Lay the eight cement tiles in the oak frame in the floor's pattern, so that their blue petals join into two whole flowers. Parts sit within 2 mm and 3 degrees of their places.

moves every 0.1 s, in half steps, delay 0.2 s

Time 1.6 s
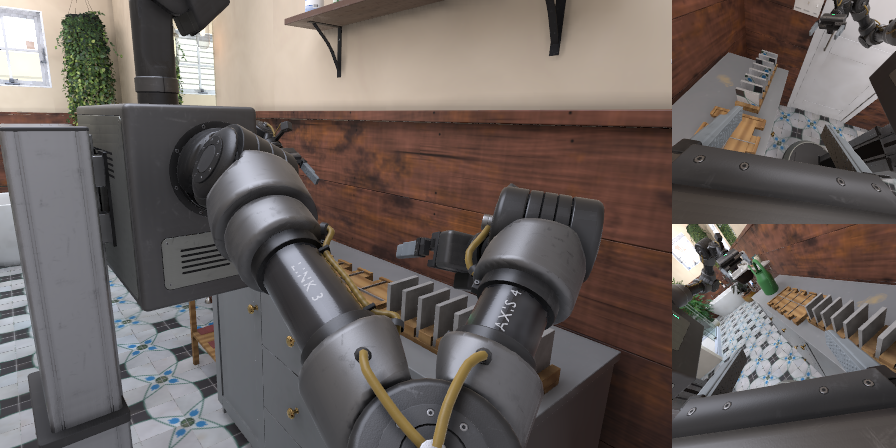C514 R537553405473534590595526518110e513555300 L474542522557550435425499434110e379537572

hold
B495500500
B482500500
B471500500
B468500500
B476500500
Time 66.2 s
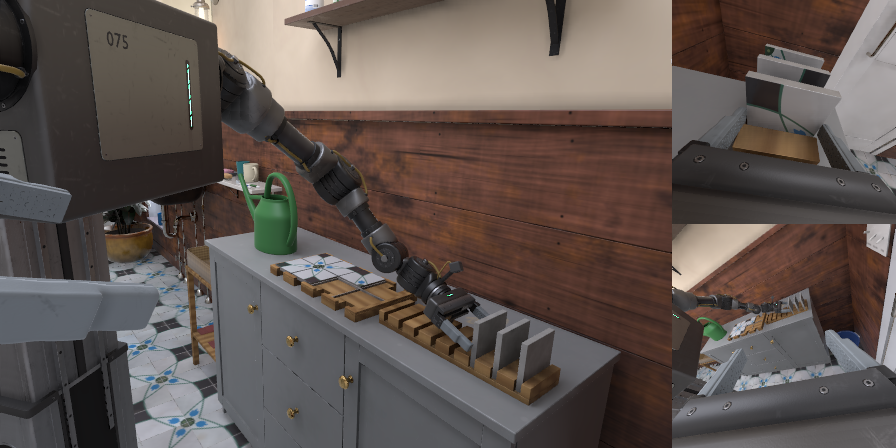C514 R465519304557534575571526434110e366520261 L578611450556537426420501440099e499537516

L494458510504500504500
L489466522510500510500
L481474535517502513500
L474480547521502517500
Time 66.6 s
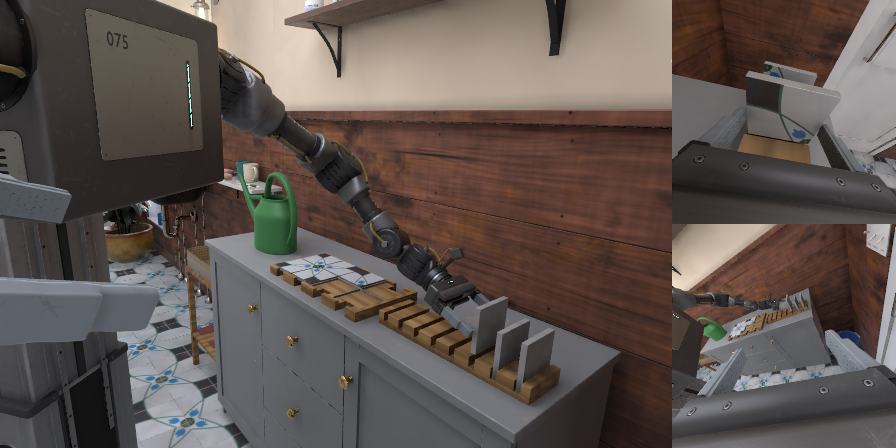C514 R465519304557534575571526434110e366520261 L578603451556540427420500439099e499528524

L466482563525500519500
L457486576527502521500e490428546
L451490586527502523500
L451492590529500525500
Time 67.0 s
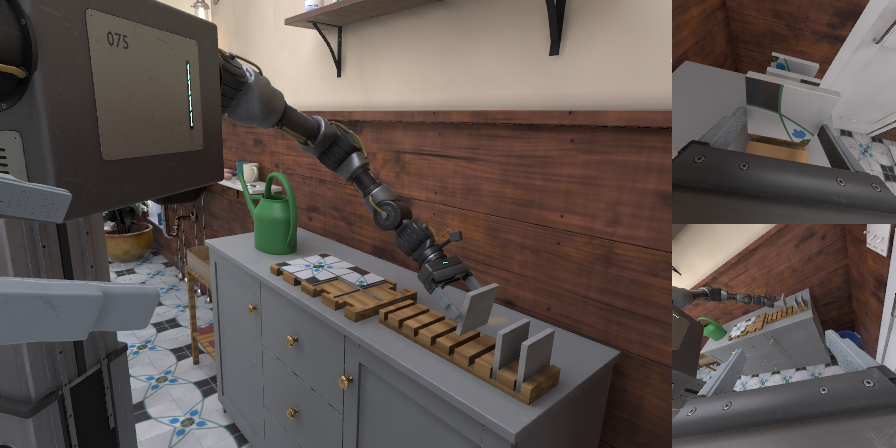C514 R465519304557534575571526434110e366520261 L571599463549559436420500440099e497513534

L451496590529500525500
L452498594529502525500
L450502594529502525500
L450504594529502523500
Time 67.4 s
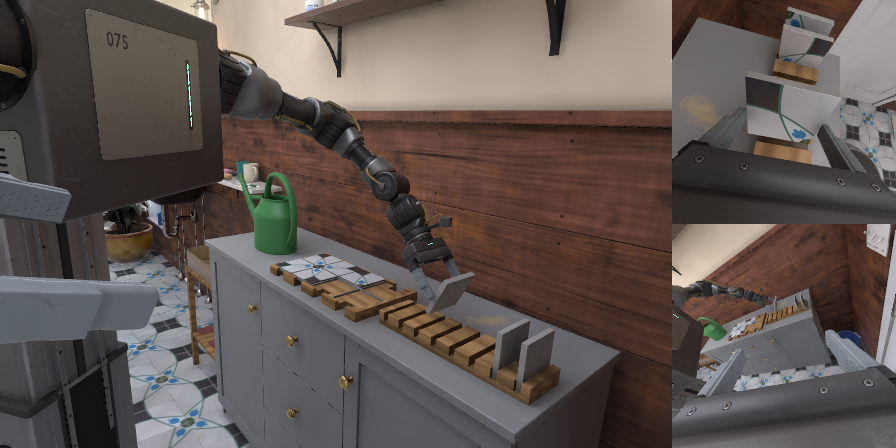C514 R465519304557534575571526434110e366520261 L561598482536579450420499440099e493502542

L451506590529502523500
L451506590529500525500
L455508584529500525500
L459512580531500525500
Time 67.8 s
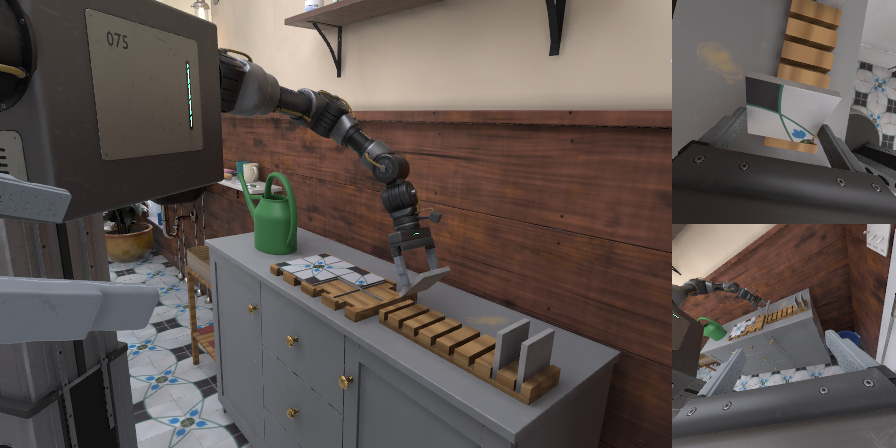C514 R465519304557534575571526434110e366520261 L550599502521593469420498441099e490497545

L463512572531500525500
L466514563529502523500
L470516557529502523500
L472518553529500525500
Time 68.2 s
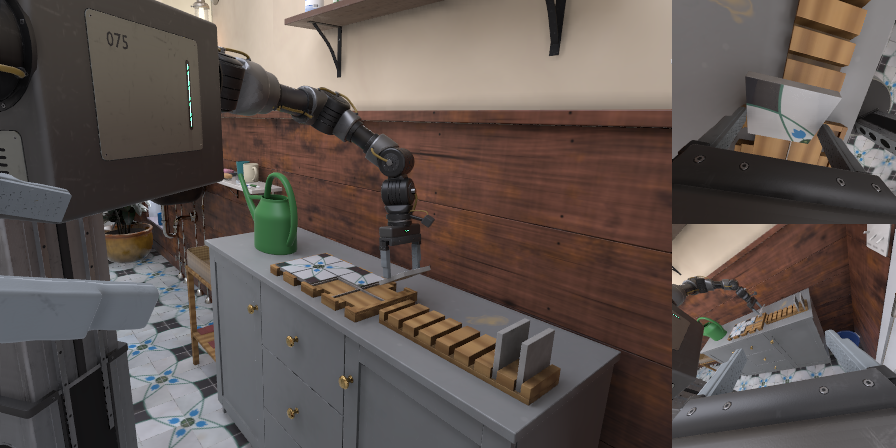C514 R465519304557534575571526434110e366520261 L541602519503599490420496440099e493496542

L478520545529500523500e548512458
L483520535527500521500
L489522524523500517500
L489524518521500515500
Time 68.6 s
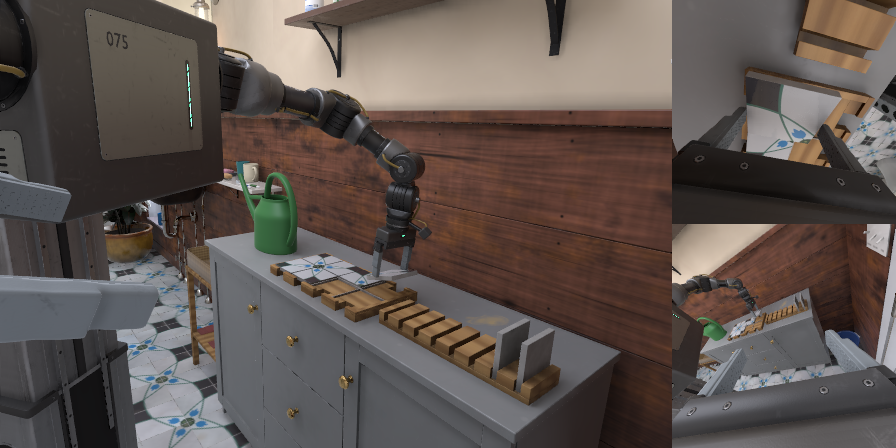C514 R465519304557534575571526434110e366520261 L536606529486599510420495440099e502499535

L492524510514502509500
L496522504506502506500
L498514502502500502500
L502506500
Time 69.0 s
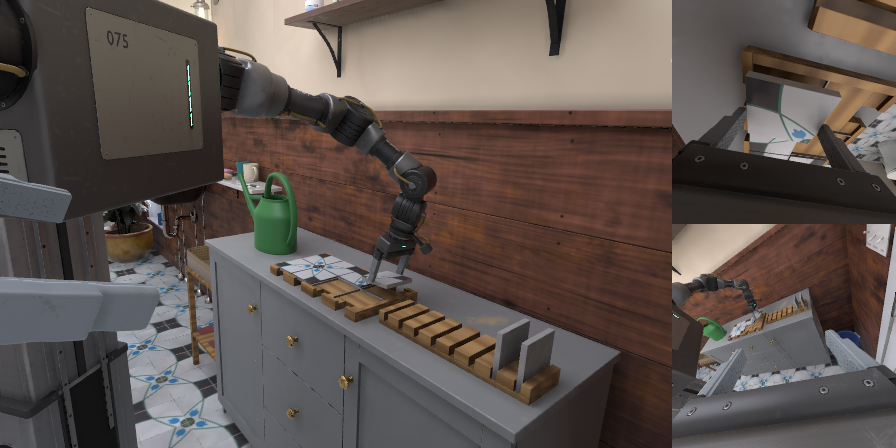C514 R465519304557534575571526434110e366520261 L534611533477595523420495440099e507504527

hold
hold
hold
hold
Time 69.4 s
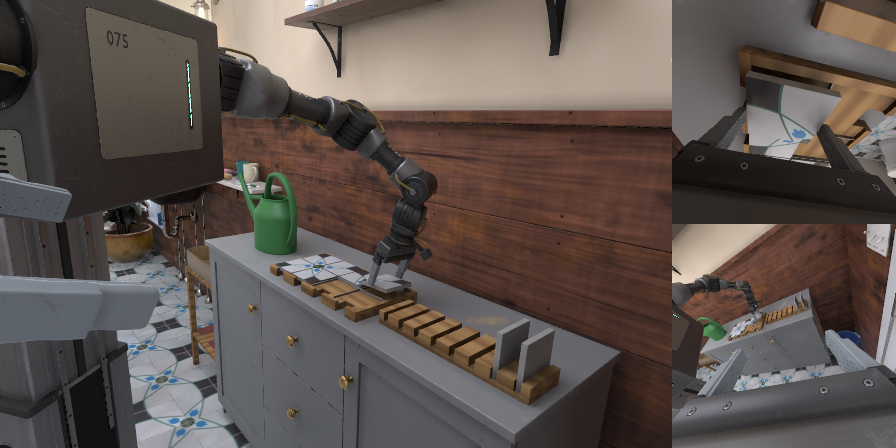C514 R465519304557534575571526434110e366520261 L534613533477595523421495439099e508505527

hold
L498502500
L498508500
L500510500
L500510500
L500508500498502500500
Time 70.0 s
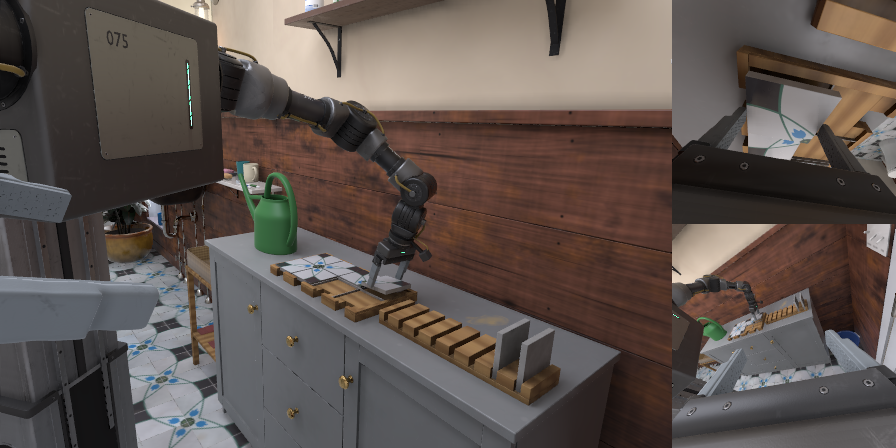C514 R465519304557534575571526434110e366520261 L534615533477595523421495439099e508506526

L500508500
L500504504
L500502508502500500500
L500504506506500500500
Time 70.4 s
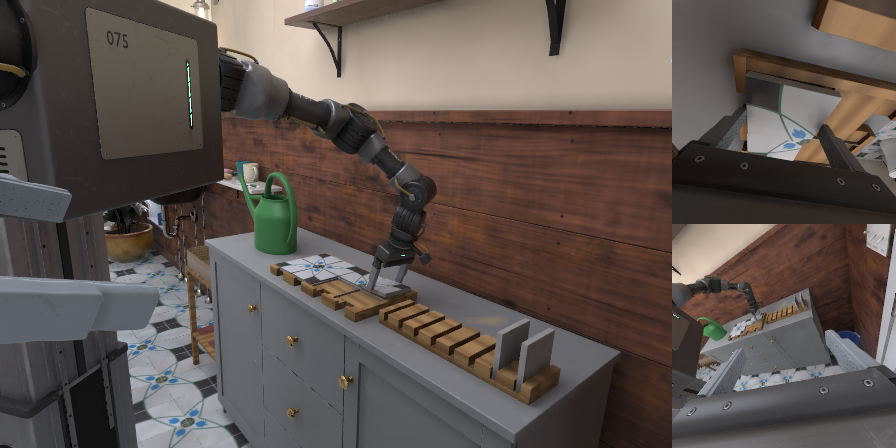C514 R465519304557534575571526434110e366520261 L534617533477595522420495440099e508507525

L500506500508500500500
L498506498508500500500
L498506496508500500500
L500504496
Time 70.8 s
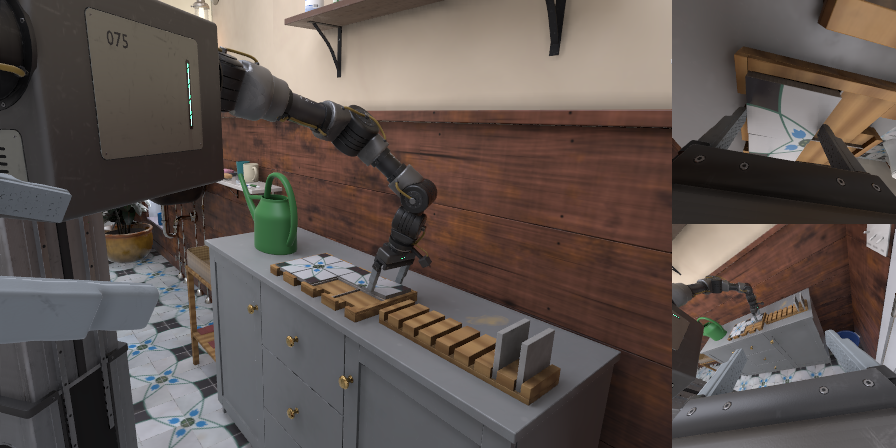C514 R465519304557534575571526434110e366520261 L534618534477594527420498440099e509509524

hold
hold
L500502500500500500511
hold
hold
